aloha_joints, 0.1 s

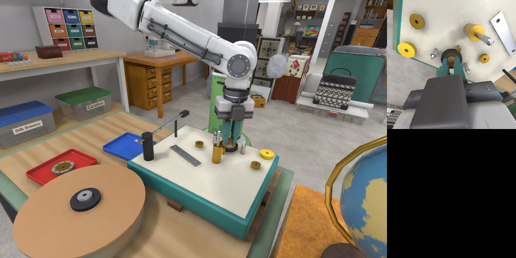R joints -12 84 -114 101 -101 68 -110, 520 370 905, 0 0 -100, 73 -68 0, 15. Torso joints 508. Base. Camera 981 618 1208, -67 -57 -47, -66 75 4
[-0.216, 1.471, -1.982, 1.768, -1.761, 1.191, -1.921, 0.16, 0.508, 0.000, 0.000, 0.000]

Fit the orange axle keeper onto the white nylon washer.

[-0.217, 1.466, -1.986, 1.763, -1.766, 1.187, -1.923, 0.00, 0.508, 0.000, 0.000, 0.000]
